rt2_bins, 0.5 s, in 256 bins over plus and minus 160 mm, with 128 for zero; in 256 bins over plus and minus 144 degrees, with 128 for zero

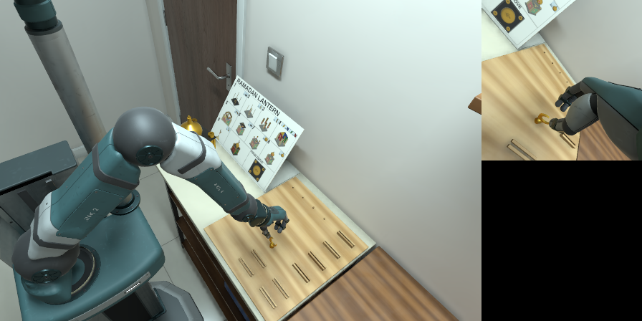R 180 531 98, 18 0 -98, 0 100 0, 25, tips 15 27 124, 23 67 125, 7 67 125. Base. Camera 496 154 943, -55 41 -73, 57 82 3

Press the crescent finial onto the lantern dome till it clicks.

0 135 128 96 128 128 127 213 129 133 128 128 125 128 128 124 128 128 128 128
